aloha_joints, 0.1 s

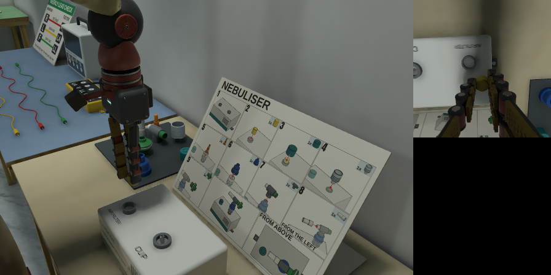R joints 0 -5 36 118 2 31 -1, 415 8 161, 0 1 -100, 0 100 1, 18. Torso joints 249. Camera 198 -529 550, 52 70 -49, 81 -59 1
[-0.007, -0.086, 0.631, 2.054, 0.030, 0.538, -0.016, 0.14, 0.249]

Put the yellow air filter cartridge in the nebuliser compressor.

[0.041, -0.122, 0.635, 2.100, 0.010, 0.536, -0.045, 0.00, 0.249]
